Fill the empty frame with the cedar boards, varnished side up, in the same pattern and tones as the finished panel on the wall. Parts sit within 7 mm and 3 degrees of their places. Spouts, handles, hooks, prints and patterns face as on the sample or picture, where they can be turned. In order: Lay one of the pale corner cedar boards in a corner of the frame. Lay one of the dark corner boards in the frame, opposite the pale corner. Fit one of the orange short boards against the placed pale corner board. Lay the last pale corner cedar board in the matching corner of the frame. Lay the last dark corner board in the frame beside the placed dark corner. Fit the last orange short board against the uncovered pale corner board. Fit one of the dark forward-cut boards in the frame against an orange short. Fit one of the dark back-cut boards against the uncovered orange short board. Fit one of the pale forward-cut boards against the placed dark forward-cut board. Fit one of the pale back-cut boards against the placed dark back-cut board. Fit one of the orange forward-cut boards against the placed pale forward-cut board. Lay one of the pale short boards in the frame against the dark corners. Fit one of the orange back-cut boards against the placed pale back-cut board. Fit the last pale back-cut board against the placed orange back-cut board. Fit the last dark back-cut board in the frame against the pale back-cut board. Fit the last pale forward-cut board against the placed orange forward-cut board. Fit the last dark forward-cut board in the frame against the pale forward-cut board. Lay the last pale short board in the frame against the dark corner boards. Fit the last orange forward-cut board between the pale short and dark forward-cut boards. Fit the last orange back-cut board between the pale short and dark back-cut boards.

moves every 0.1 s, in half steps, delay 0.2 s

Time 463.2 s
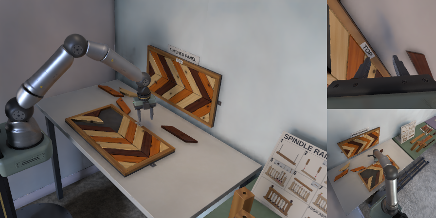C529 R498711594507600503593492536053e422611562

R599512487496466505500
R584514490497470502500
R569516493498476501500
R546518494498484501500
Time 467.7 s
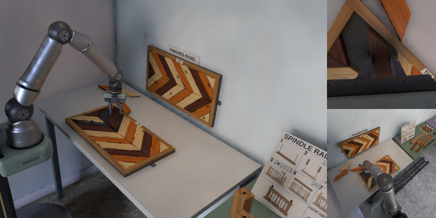C529 R449715614500600500600500499043e396595574

R501522502499502498500
R500518500499504498500
R502514499500506500500
R503510501
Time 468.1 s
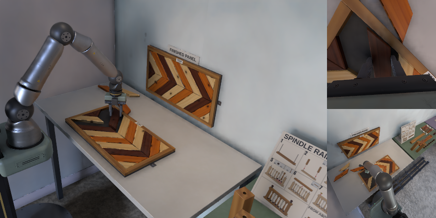C529 R449719614500600500600500498043e398597576

R501504502500502500500
hold
hold
hold
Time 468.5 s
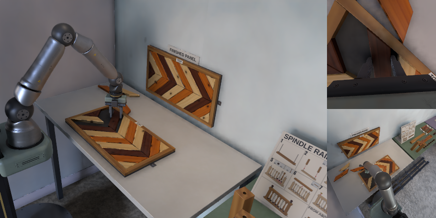C529 R449721615500600500600500495043e399598576

R500502500500500500510
hold
hold
hold
R501494502501500490500
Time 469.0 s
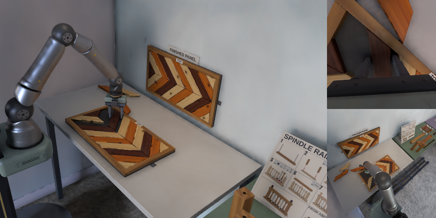C529 R449721615500600500600500495053e399598576

R500486507498500475500
R504484499497500471500
R516492485498500479500
R525498472
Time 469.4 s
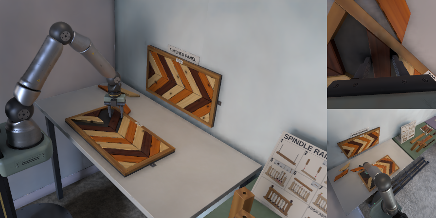C529 R449719615512599499599488495053e392595578

R522500476501500497500
R515500483
R508500490
R505500497
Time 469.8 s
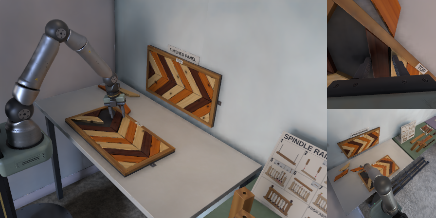C529 R454719610518598499598482495053e393594576

hold
hold
R497494502
R492490503499502503500
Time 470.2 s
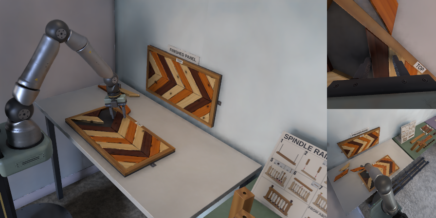C529 R454719610518598499598482495053e393594576

R492486503
R498484504500500500500
R499478510500496500500
R503476522500490500500
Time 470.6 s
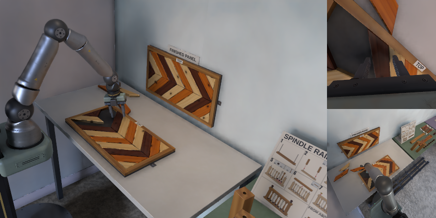C529 R453716610517599499598483494053e391593575

R506480556499480503500
R509484590499470506500
R512492609500462507500
R512496619500458507500
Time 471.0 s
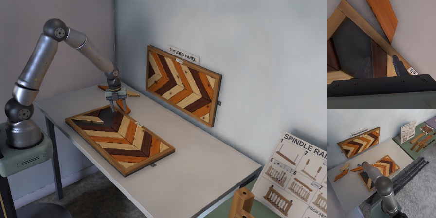C529 R454711622515599501598485509053e393595577

R511498622498458508500
R512500624497458507500
R514500623499456506500
R511502622499456506500
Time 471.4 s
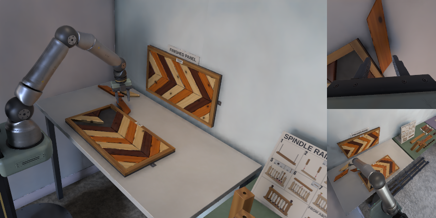C529 R457711649508600503591491540053e402606588

R513504618497458507500
R512506617496460505500
R513510599497466502500
R510514580498474501500
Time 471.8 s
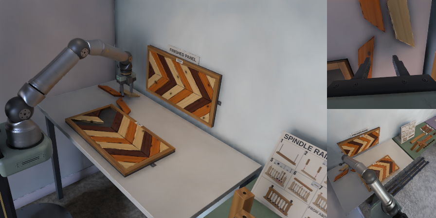C529 R459712675502600501573498568053e409626603

R509516568501478502500
R507518551501484502500
R504518531500490500500
R503520515
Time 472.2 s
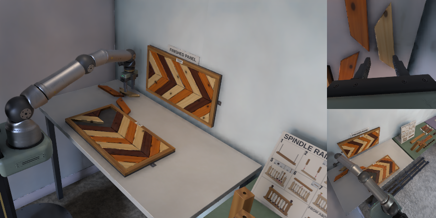C529 R460715690500600500560500580053e410650615

R502524506
R501524502500500500500
R500522500
R500518500
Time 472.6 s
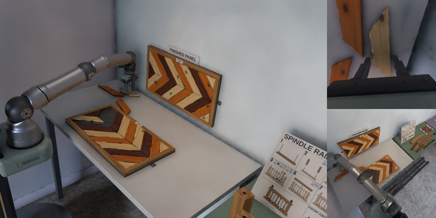C529 R460720692500600500559500581053e410657617

R502512499
hold
R500502500
hold
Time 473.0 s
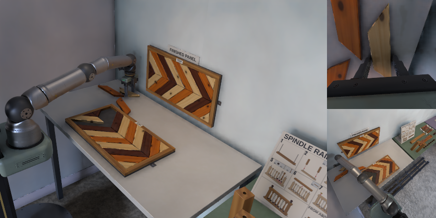C529 R460723692500600500559500581053e410658617

hold
R500500500500500500460
R500500500500500500460
R500500500500500500460
R500500500500500500490
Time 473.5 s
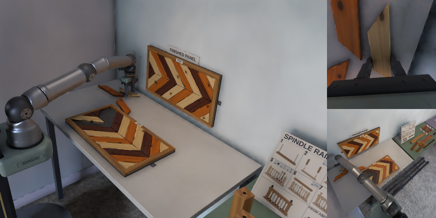C529 R460723692500600500559500581043e410658617

R500494500500500500490
R500482500500500500490
R498468497
R495460489500504500500
R491458472500510500500
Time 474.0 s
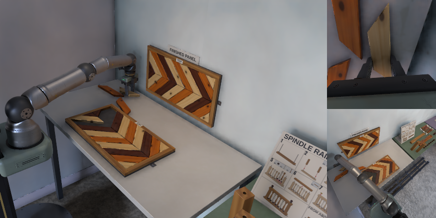C529 R460721692500600500559500581043e410655617

R484470451500514500500
R479478435500518500500
R473484419500524500500
R466490398498530501500
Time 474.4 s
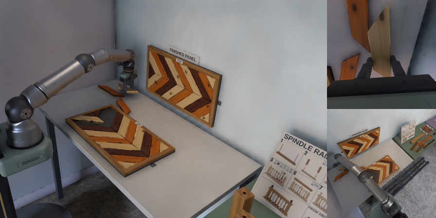C529 R458713684500600500565500576043e409633608

R462494384498534501500
R461498379499536503500
R458500379499536503500e458420437
R458502379498536501500
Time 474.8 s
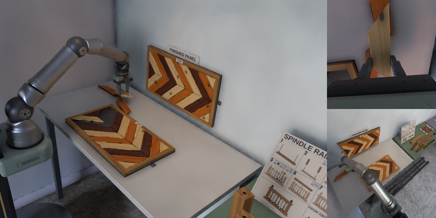C529 R451711661501600501581499558043e404610592

R459502381498534501500
R461504379498534501500
R460508385498534501500
R464514394498532501500
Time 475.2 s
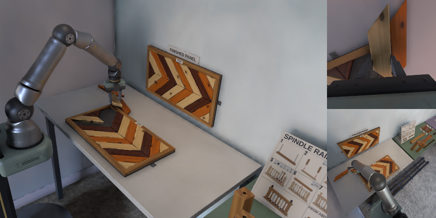C529 R442711635501600501594499534043e394596578

R472516418498524501500
R482516452498514501500
R493512478498506501500
hold
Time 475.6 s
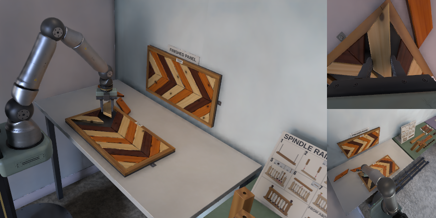C529 R435714614500600500599500513043e389591571

R500500500500500500500
hold
hold
R500510500
R500520500
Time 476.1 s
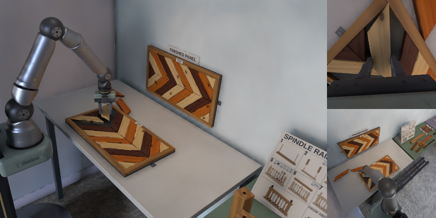C529 R435715612500600500599500512043e389591571

R502524503
R502520506
R501514504
R500508500
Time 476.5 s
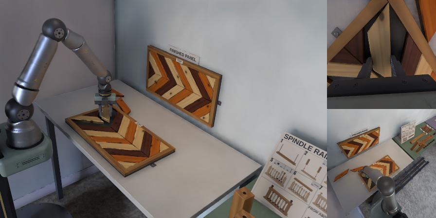C529 R435720613500600500599500512043e392593573

R500504500
hold
hold
hold
R500500500500500500510
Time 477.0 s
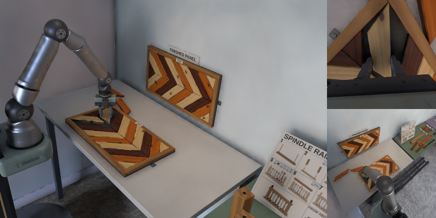C529 R435721613500600500599500512043e392593574

hold
hold
hold
R500496500499500510500
R501488497498500526500
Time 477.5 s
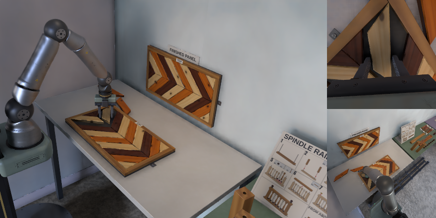C529 R435721613500600500599500512053e392593574

R494486499497506528500
R479492504498514518500
R471498507499520510500
R476500507502522503500
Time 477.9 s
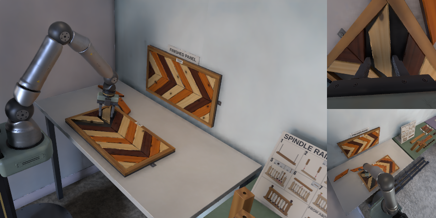C529 R433719613484599498598516506053e397595573

R483500504500518500500
R492500503
R499500503
hold
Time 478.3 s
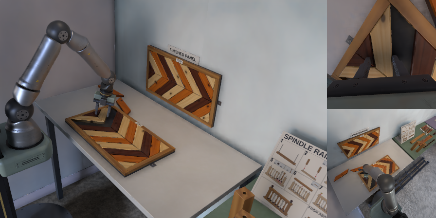C529 R429719615482598501598518494053e395594573

hold
R504496499502500499500
R508490497501500497500
R505486497
R501482502
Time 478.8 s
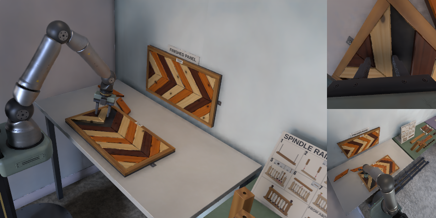C529 R430718614483598501598517495053e395594572

R501478509500498500500
R501476523500492500500
R501480557501482497500
R501486588501474494500
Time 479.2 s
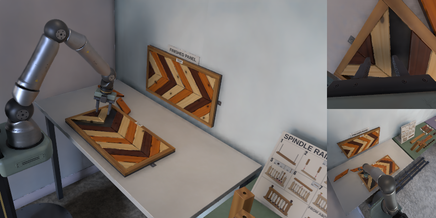C529 R431714616483599501599517496053e393593572

R501492610500468493500
R504494619500466493500
R502498623502464492500
R502500623503464493500
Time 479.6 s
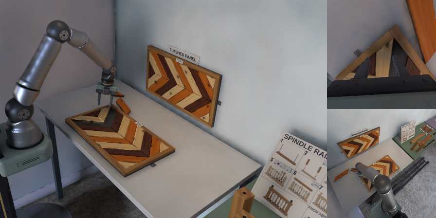C529 R431711636488599498598513517053e395598583

R504500622503464493500
R504502622504464492500
R501504621504464492500
R503508620506464494500
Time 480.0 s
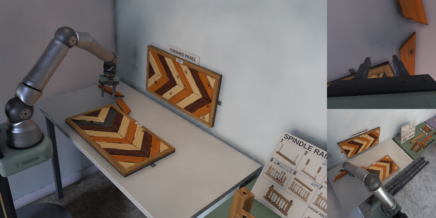C529 R431711663494600497590507544053e397610597

R503516613506466494500
R503522599504470495500
R503524565502480496500
R503524534503490498500
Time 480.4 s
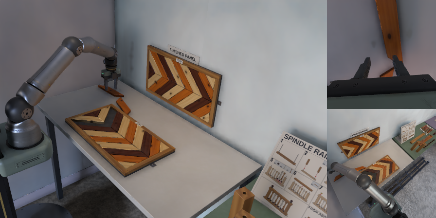C529 R431713689499600499575502566053e398628613

R502520513
R501520504
R500518500
R502518499
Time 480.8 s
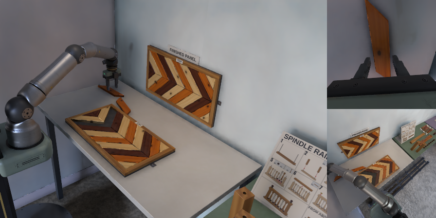C529 R431718696500600500570500571053e399634616

R500516500
R500510500
hold
hold
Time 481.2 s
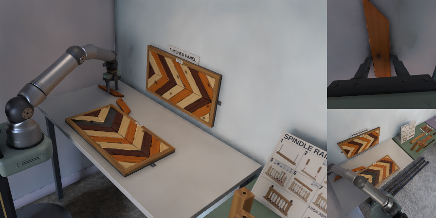C529 R431722696500600500571500571053e399635616

hold
R500500500500500500460
R500500500500500500460
R500500500500500500460
R500500500500500500490
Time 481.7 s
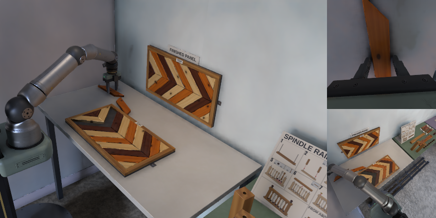C529 R432722696500600500571500571043e399635616

R500498500500500500490
R500488500500500500490
R499474498
R501462490500502500500
R503458479500506500500
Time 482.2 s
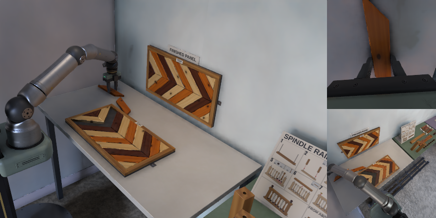C529 R432720696500600500571500571043e399634616

R505462449500514500500
R509470420500522500500
R512480399500528500500
R511490390498530501500
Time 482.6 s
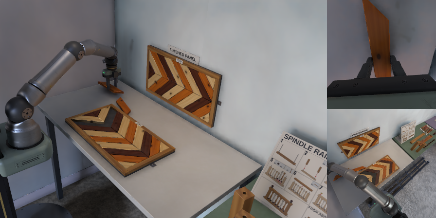C529 R432712688500600500576500565043e398621607

R512496387498530501500
R512498387500530500500
R510500388500532500500
R512498387498532501500e481454446
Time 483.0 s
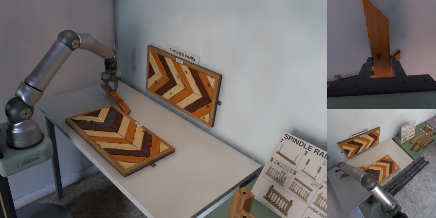C529 R435710663500600500589500546043e396605592

R512500387498530501500e480458448
R512500387498530501500
R512502387500530500500
R511504390500530500500
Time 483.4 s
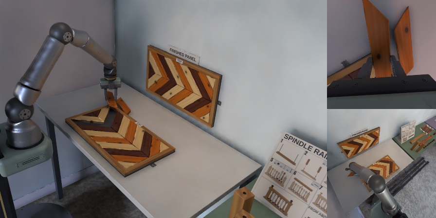C529 R438710638500600500597500524043e393596580

R511508397498530501500
R510514410498526501500
R506516441500516500500
R502514467500508500500
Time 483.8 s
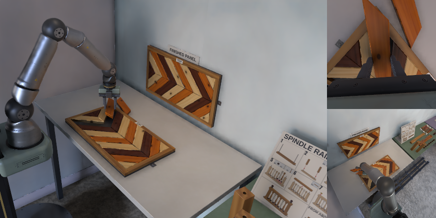C529 R441712615500600500600500501043e391591570

R501508487
hold
hold
R501504502
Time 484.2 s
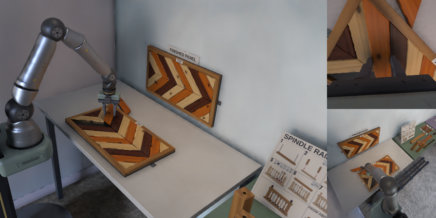C529 R441714608500600500600500495043e391591569

R501512502500502500500
R501514502
R500514500497500499500
R499514503496500501500
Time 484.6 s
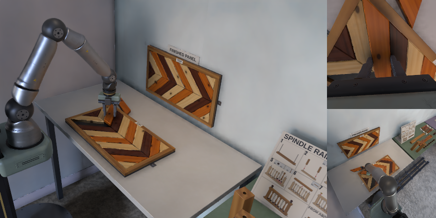C529 R442716608500600500600500494043e392592570

R502512506493500500500
R501506504
hold
hold
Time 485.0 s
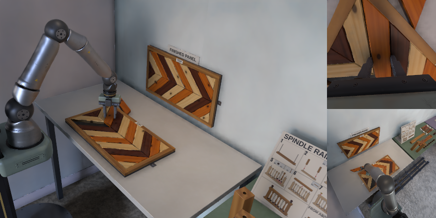C529 R442718609500600496600500494043e393593573

R501502502500500500510
hold
hold
hold
R500500500
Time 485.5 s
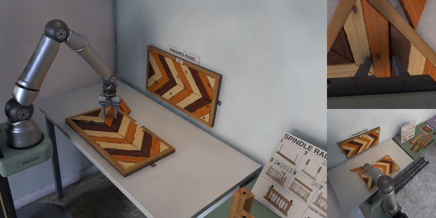C529 R442718609500600496600500494053e393593573

R500496500
R500492500
R500486500
R501484502
R504480507500496500500
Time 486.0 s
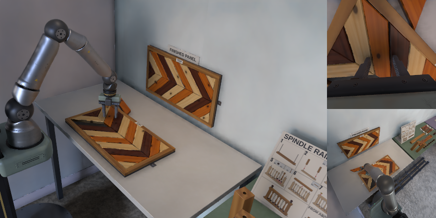C529 R442717609500600496600500494053e392593573

R509478521500492500500
R521480551503480501500
R534486581503468501500
R542494597503460501500
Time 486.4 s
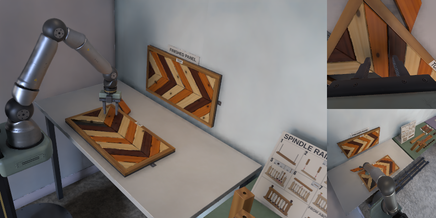C529 R443713613500600496600500499053e393593573

R543502606503456501500
R543514601503458501500
R538522590503464501500
R525524560503476501500
